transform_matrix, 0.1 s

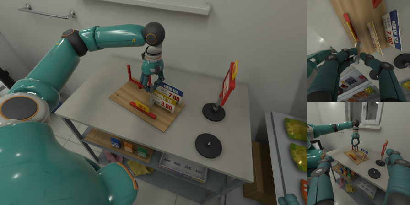R 321 -195 1171, 34 94 -7, 94 -33 8, 126, tips 0 -75 146, 12 74 147, -12 74 147. L 451 284 1022, -3 0 -100, 99 -15 -3, 4, tips 0 11 144, 12 -11 146, -12 -10 146. Base. Camera 176 -114 1487, 38 53 -76, 82 -57 1
right matrix: -0.055 0.941 0.335 0.321 0.097 -0.329 0.939 -0.195 0.994 0.084 -0.073 1.171; gripper: 0.126; thumb: 0.000 -0.075 0.146; index: 0.012 0.074 0.147; middle: -0.012 0.074 0.147
left matrix: 0.148 0.989 -0.029 0.451 0.989 -0.148 0.004 0.284 0.000 -0.029 -1.000 1.022; gripper: 0.004; thumb: 0.000 0.011 0.144; index: 0.012 -0.011 0.146; middle: -0.012 -0.010 0.146
base: 0.000 0.000 0.000

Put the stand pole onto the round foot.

right matrix: -0.055 0.941 0.335 0.321 0.096 -0.329 0.939 -0.195 0.994 0.084 -0.072 1.171
left matrix: -0.121 0.992 -0.020 0.470 0.993 0.121 -0.002 0.237 0.000 -0.020 -1.000 1.023; gripper: 0.000; thumb: 0.000 -0.004 0.137; index: 0.012 0.001 0.141; middle: -0.012 0.001 0.141
